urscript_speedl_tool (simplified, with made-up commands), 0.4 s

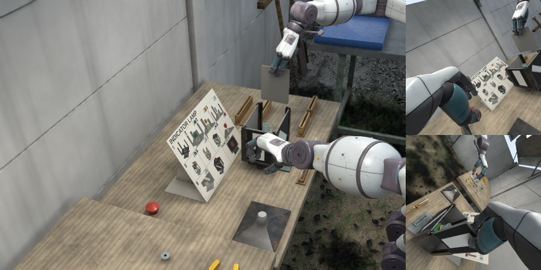R 244 895 1707, -38 91 14, -41 -4 -91, 0, tips 22 47 152, 34 67 154, 9 66 154. L 132 938 1166, -27 91 32, 59 42 -69, 37, tips 22 -29 153, 34 -87 155, 9 -87 155. Base. Camera 2029, -4 57 82, 100 6 0

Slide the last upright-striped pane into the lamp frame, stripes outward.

right: speedl(in_tool([0.021, 0.001, 0.049, -0.08, -0.02, -0.13]), a=5)
right: rq_move(255)
right: set_thumb([0.000, 0.000, 0.000])
right: set_index([0.000, 0.000, 0.000])
right: set_middle([0.000, 0.000, 0.000])
left: speedl(in_tool([0.000, 0.000, 0.000, 0.00, 0.00, 0.00]), a=5)
left: rq_move(175)
left: set_thumb([0.000, 0.000, 0.000])
left: set_index([0.000, 0.000, 0.000])
left: set_middle([0.000, 0.000, 0.000])
set_base([0.000, 0.000, 0.000])
